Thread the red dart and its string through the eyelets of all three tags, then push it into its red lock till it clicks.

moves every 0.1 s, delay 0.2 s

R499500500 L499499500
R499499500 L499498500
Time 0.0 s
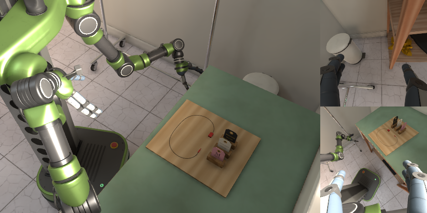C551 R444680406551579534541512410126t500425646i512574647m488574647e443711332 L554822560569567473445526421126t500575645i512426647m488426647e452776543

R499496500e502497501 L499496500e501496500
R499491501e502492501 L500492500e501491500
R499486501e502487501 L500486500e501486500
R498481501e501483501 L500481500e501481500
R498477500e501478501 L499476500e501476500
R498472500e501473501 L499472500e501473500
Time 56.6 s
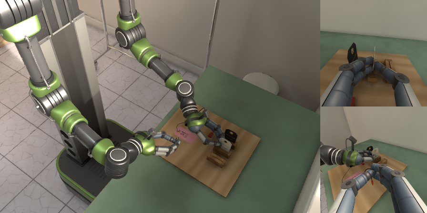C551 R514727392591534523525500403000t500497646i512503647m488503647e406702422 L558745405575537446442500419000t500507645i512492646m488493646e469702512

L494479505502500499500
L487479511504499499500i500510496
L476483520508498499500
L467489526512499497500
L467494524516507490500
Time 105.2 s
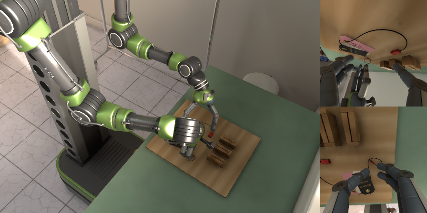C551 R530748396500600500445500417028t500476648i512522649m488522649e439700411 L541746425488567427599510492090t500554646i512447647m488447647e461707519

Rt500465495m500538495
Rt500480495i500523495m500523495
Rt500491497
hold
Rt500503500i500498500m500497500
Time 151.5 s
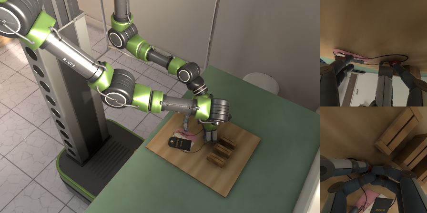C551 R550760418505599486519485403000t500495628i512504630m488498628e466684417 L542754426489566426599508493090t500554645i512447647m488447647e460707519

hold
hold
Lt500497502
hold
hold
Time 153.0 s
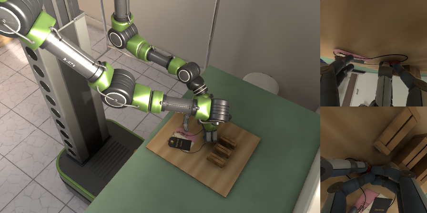C551 R550760417505599485519485403000t500494628i512504631m488499629e466684417 L542754426489566426599508493090t500554646i512447647m488447647e460707519

R499493499t500500499i500501500m500500499 L497505499
R498491498t500492500i500510500m500512500 L498500501
R498488498m500512501 L500494503
R496481496500500500500t500492501i500509500m500513502 L502486509
R493475495t500496501 L506478515
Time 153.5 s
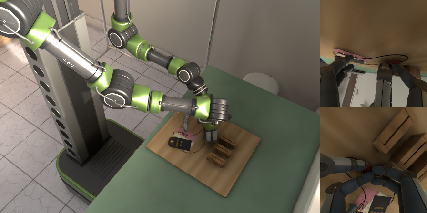C551 R550758417506599485518484403001t500489629i512509631m488505629e464686417 L542754426489567426599508493090t500554645i512447647m488447647e460708519

R488468492t500499501i500502500 L508470524t500500501
R485464490 L510467529t500502500
R485468490 L509468530
R487475492 L508472527
R492485495 L505481518
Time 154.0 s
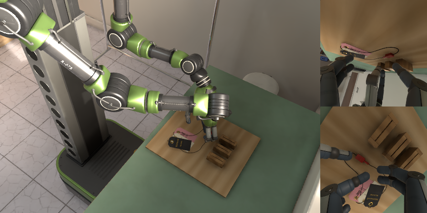C551 R547747414506599485518484403014t500484630i512515631m488514631e460689416 L545745433487567427599511492089t500553646i512447647m488447647e459707518

hold
hold
hold
L499499501
hold
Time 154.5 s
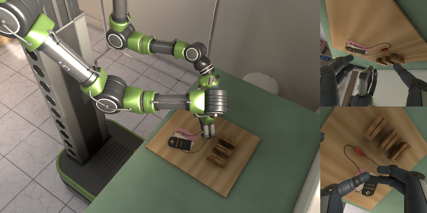C551 R544742413506599485519484403014t500484630i512515631m488515631e459690416 L547739439487567427599511492090t500554646i512447647m488447647e458707518

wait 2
R500505502t500501500i500499500m500499500 L498503496
R502510503 L496508492500499500500
R505518505500501500500 L494515485500497499500
R507523507 L492520480500496499500
R508526508500502500500 L490524477500496499500
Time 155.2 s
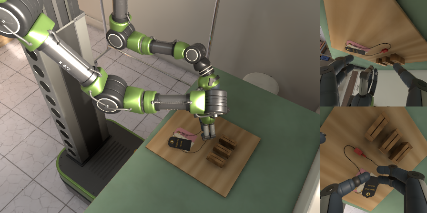C551 R545745413506599485518484403012t500485630i512514631m488514631e459690416 L546741437488567427599511493090t500554646i512447647m488447647e458707518

R508527509 L490524476500496500500
R507524508500502500500 L491521479500497500500
R505520507 L493516483500497500500
R503513504 L495510489
hold
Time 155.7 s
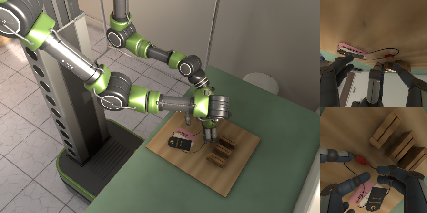C551 R548755416505599485516484403012t500485630i512514631m488514631e463687417 L543750429492567426599510498090t500554646i512447647m488447647e459707519

hold
hold
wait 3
R499502500 L498502501
R499505501500499500500 L498504501
R500507501 L498506501
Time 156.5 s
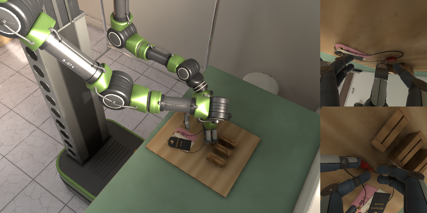C551 R549757417505599485516484403012t500485630i512514631m488514631e464686417 L543751427493567426599510499090t500554646i512447647m488447647e459707520

R500507501 L498506501
R500505501 L498505501
R499504500 L498505501
L498505500
L498505500
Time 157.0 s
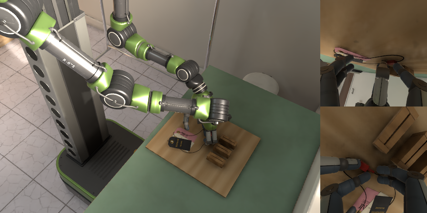C551 R549759417505599485517484403011t500486629i512514631m488514631e465685417 L542754428493567426599510499090t500554646i512447647m488447647e459707520

Rt500498501 L498506501
L498507501
Rt500498502 L497507501
Rt500502502i500495500m500496500
Rt500503501m500495500
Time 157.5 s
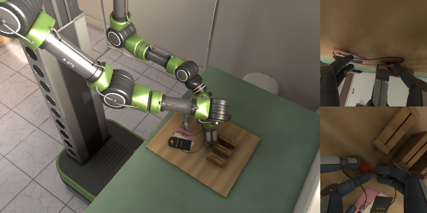C551 R549759417505599485517485403011t500486628i512514631m488514631e465685417 L542755428494567426600509499091t500555645i512447647m488447647e458707520

Rt500504501i500495500m500495500 Lt500498500
Rt500504501i500495500m500495500
Rt500504501i500495500m500495500 Lt500497500
Rt500504501i500495500m500495500
Rt500501500i500498499m500499499
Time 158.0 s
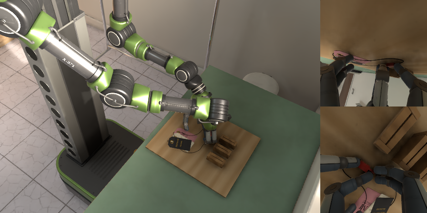C551 R549759418505599485517485403000t500491629i512507631m488507631e465685417 L542755428494566426600509499091t500556645i512447647m488447647e458707520

Rt500506496i500494497m500495497 Lt500497501
Rt500505497i500495497 Lt500496501i500501500
Rt500502499i500497498m500498499
hold
Rt500502499i500497498m500499500 Lt500496501
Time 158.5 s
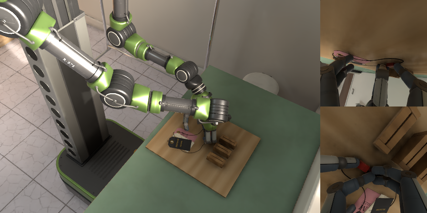C551 R549760417505599485517484403000t500494628i512505631m488503629e465685417 L542755428494567426600509500091t500555645i512447647m488447647e458707520

Rt500503499
hold
Lt500495501
Rt500504498i500496497m500497498
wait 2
Rt500505497i500494497m500497498 L497503499t500495501
hold
Li500501499
Rt500507496i500493496m500496498
Lt500495501
Rt500508495i500492495m500495497 Li500499501
Lt500495501i500499501
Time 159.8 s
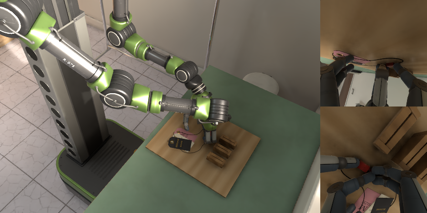C551 R549760417505599485517484403000t500494628i512505631m488502629e465685417 L542755428494567426600508500090t500555646i512448646m488447647e458707520

hold
R499500501t500509494i500491495m500495497
R499500502 L496504498
R500500503t500510493i500490494m500494496
R500500504
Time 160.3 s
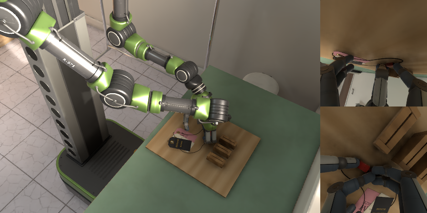C551 R549760417505599485517484403000t500495628i512505631m488501629e465685417 L542755428494567426600508500090t500554646i512447647m488447647e458707520

R501500505t500510493i500489493m500493496
R501500505 L496505498t500494501
R501500505t500511492i500487492
R501500505 L496505497
Rt500511492i500486492m500492495
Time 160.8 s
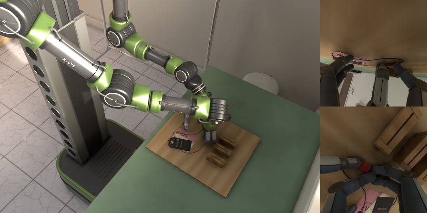C551 R549760418505599485516484403000t500496627i512506630m488501629e465685417 L542755428495567426600508500090t500555646i512447647m488447647e458707520

R501499505 Lt500494501
Rt500512491i500484491m500491494 Lt500493500
hold
hold
hold
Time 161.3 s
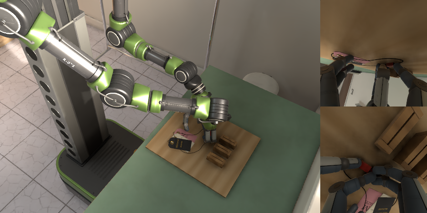C551 R549760418505599485516484403000t500496627i512507630m488501628e465685418 L542755428495567426600508501091t500555646i512447647m488447647e458707520

hold
R502500506
R502500507
R502499508 L496505497t500492502
R502499508t500512490i500483490m500491494
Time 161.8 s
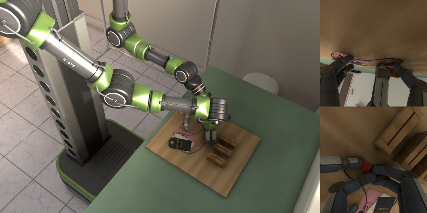C551 R549760418505599485516484403000t500497627i512507630m488500628e465685418 L542755428495567426600508500091t500555645i512447647m488447647e458707520

hold
hold
hold
L495505496
Li500500499
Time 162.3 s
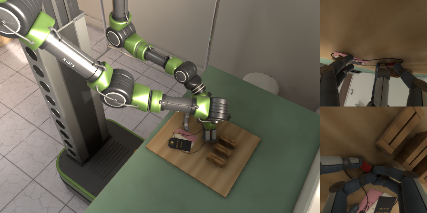C551 R549760419504599485516484403000t500497627i512507631m488500628e465685418 L542755428496567426600508501091t500555645i512447647m488447647e458707520

Lt500491501
Lt500490502
Rt500513489i500483491
Li500500501
hold
Lt500489501
hold
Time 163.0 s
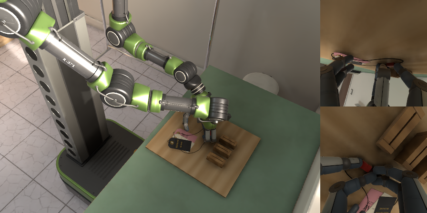C551 R549760419504599485516484403000t500497627i512507631m488501628e465685418 L542755428496567426600508501091t500555646i512447646m488447647e458707521

Lt500494501i500501500
R502499505 L496504497t500493501i500504500m500503500
R502499503 L497504498t500491501i500507500m500506500
R501499500 L498503499t500490501i500507500m500506500
R500499498
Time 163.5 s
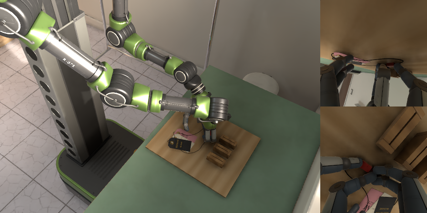C551 R549760419505599485516484403000t500497627i512507631m488500628e465685418 L542755428496567426600508501091t500556645i512448647m488448647e458707521

R500499498 L498502499t500491500
R499500498t500513490i500484492 L498501500t500493500
Rt500507495i500492496m500496497 L498499500i500501500
R499500499t500501500i500501500m500500501 L498497501
Rt500499500i500502500m500502500 L499492502t500502501i500493500m500494500
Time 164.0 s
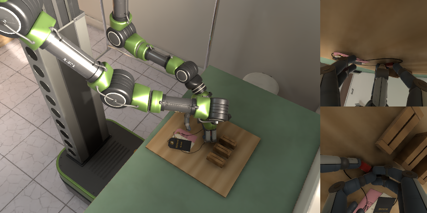C551 R550760418505599485517484403000t500496628i512506631m488500628e465685418 L543755429494567426600509500082t500553645i512454647m488453647e458707520

R499499499i500501500m500500499 L500487505
R499497499t500499500i500502500m500500499 L502482509i500494500
R499494499i500501500 L504477515
R498491499t500491500i500509500m500511500 L505473519
R498489499t500490501i500507500m500511501 L505471522
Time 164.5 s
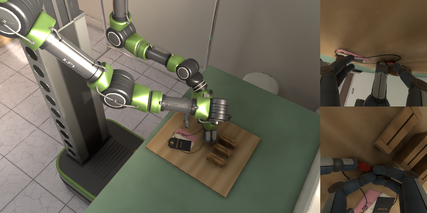C551 R549760418505599485517484403000t500495628i512508631m488503629e465685417 L543751430493567426599510499090t500554646i512448647m488448647e457707520

R496485498m500511501 L505473521
R494478496t500495501 L504477519
R490471492m500503501 L503484513
R486465489 L501490508
R485466489
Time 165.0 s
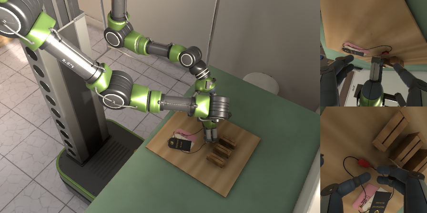C551 R549754417505599485517484403012t500485629i512515631m488514630e462687417 L545741438493567426599510499090t500555646i512447647m488447647e455707520

R486472491 L499498501
R491481494
R494490497
hold
hold
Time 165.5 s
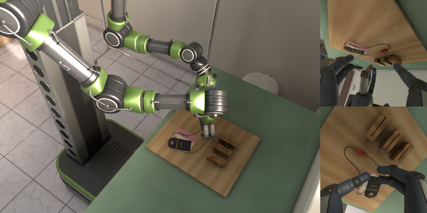C551 R544743414505599485517484403013t500484629i512515631m488515631e458690416 L546740440493567426599510499090t500555646i512447647m488447647e455707520

hold
hold
hold
hold
hold
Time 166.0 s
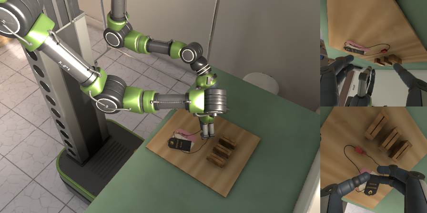C551 R544742413505599485517484403013t500484629i512515631m488515631e458690416 L546740440493567426599510499090t500555646i512447647m488447647e455707520

hold
hold
hold
hold
hold
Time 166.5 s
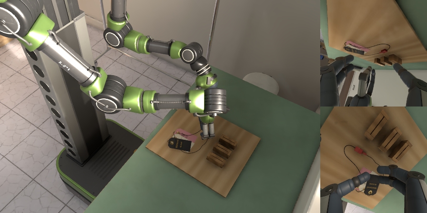C551 R544742413505599485517484403013t500484629i512515631m488515631e458690416 L546740440493567426599510499090t500555646i512447647m488447647e455707520

done
